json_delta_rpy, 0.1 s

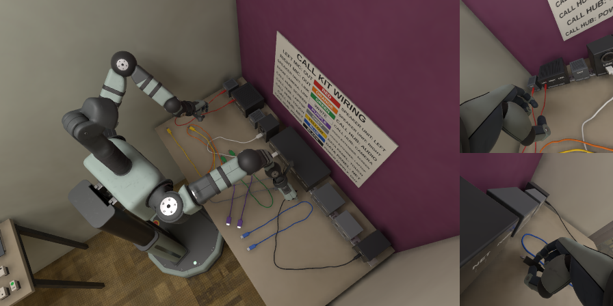R 485 -444 35, 24 -8 -97, -36 -93 -1, 1, tips 15 28 90, 16 46 91, 6 38 52, -8 36 47. L 483 82 204, 7 -19 -98, -94 -34 0, 10, tips 14 -23 91, 15 -55 92, 6 -37 62, -9 -34 55. Base. Camera 66 -592 1411, 26 34 -91, 66 -74 -9

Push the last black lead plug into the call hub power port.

{"right": {"position": {"x": 6.6, "y": -2.1, "z": -0.3}, "rotation": {"roll": -0.3, "pitch": -0.8, "yaw": 0.3}}}
